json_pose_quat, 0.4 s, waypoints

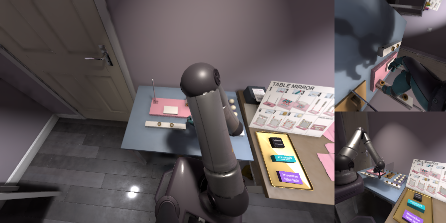R 415 149 92, 74 40 -54, -57 80 -19, 52, tips 15 14 124, 23 80 125, 6 81 125, -10 40 66, -21 39 59. Base. Camera 6 180 745, 49 19 -85, 36 -93 0
{"arm": {"position": [0.415, 0.149, 0.092], "rotation": [0.478, -0.307, 0.820, 0.065], "gripper": 0.052, "thumb": [0.015, 0.014, 0.124], "index": [0.023, 0.080, 0.125], "middle": [0.006, 0.081, 0.125], "ring": [-0.010, 0.040, 0.066], "little": [-0.021, 0.039, 0.059]}, "base": [0.000, 0.000, 0.000]}

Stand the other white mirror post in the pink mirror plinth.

{"arm": {"position": [0.399, 0.044, 0.072], "rotation": [0.240, -0.544, 0.804, -0.016], "thumb": [0.015, 0.013, 0.124], "ring": [-0.010, 0.040, 0.065], "little": [-0.021, 0.040, 0.060]}}
